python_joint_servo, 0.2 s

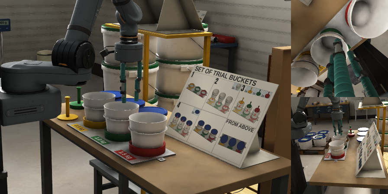R joints 40 -66 20 118 -13 48 14, 461 37 170, 0 0 -100, 0 -100 0, 45. Torso joints 803. Base. Camera -448 -1412 606, 55 80 -25, 83 -56 2
arm.servo_j([0.697, -1.154, 0.354, 2.063, -0.221, 0.844, 0.237])
arm.gripper.move(0.045)
torso.move(0.803)
base.move(0.000, 0.000, 0.000)

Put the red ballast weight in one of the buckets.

arm.servo_j([0.696, -1.154, 0.354, 2.063, -0.222, 0.844, 0.239])
base.move(0.000, 0.058, -0.002)
